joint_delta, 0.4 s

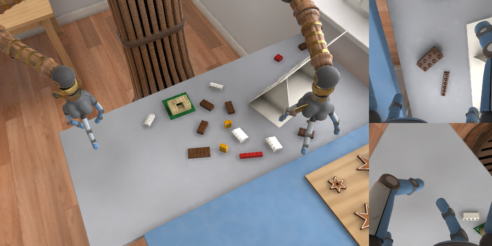R joints 99 81 -121 128 63 -72 -51, 388 -480 123, 0 0 -100, 5 100 0, 41, tips 0 -30 179, 146 0 157, 0 30 179, -146 0 157. L joints 39 64 -87 59 66 -79 66, 813 346 70, 0 0 -100, -72 -69 0, 195, tips 0 111 179, 146 0 158, 0 -109 179, -143 0 160. Torso joints 424. Base. Camera 1342 -357 1197, -56 18 -81, 42 90 -9

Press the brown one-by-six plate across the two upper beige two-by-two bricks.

R500500500500500500500501t500501500i500500499m500500500r499500499 L485508507443514511388482t500486500i501500500m500511500r496500496 B500500500
